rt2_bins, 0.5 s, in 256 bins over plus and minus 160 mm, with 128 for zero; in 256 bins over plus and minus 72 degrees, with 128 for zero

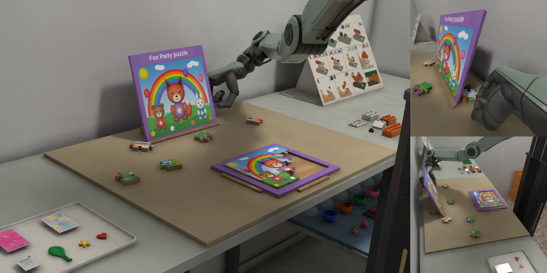R 623 -224 40, -24 47 -85, 88 48 1, 0, tips 22 42 129, 24 70 130, 8 53 90, -13 48 80. Base. Camera -417 1150 585, 58 -74 -35, -77 -63 6

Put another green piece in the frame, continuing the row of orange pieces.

0 128 145 125 116 123 130 191 127 115 128 126 141 128 128 128 128 128 128 128 128 128 128
